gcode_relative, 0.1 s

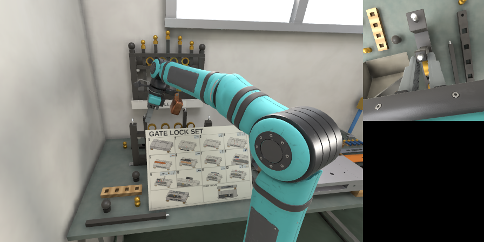R 660 90 251, 11 30 -95, 94 -34 0, 15. Base. Camera -70 323 615, 78 -44 -44, -47 -88 3

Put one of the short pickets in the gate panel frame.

G91 G1 X-0.3 Y0.0 Z0.1 A-0.2 B0.0 C0.0 S30.7
